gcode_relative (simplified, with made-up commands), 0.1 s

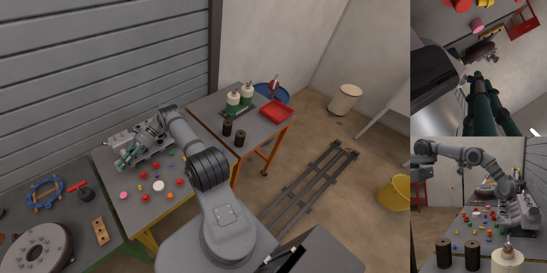R 598 157 977, -22 92 -32, -93 -30 -22, 16. Base. Camera -3 120 1717, 52 -40 -76, -61 -79 0

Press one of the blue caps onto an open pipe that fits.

G91 G1 X1.6 Y0.2 Z-1.2 A0.0 B0.0 C0.0 S0.4
